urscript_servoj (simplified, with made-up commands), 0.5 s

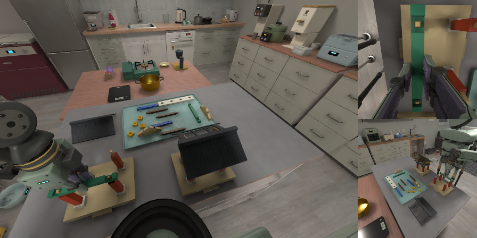R joints -114 104 60 135 59 100 -116, 439 193 956, 0 -1 -100, 100 -1 0, 17. Torso joints 600. Base. Camera 234 -25 1333, 68 -21 -70, -30 -95 0
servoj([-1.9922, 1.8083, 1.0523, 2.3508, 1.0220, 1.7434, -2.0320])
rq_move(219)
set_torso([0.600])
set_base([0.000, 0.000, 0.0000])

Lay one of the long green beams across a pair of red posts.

servoj([-1.9954, 1.7959, 1.0798, 2.3726, 1.0483, 1.7255, -2.0367])
rq_move(236)
set_base([0.000, 0.000, -0.0001])
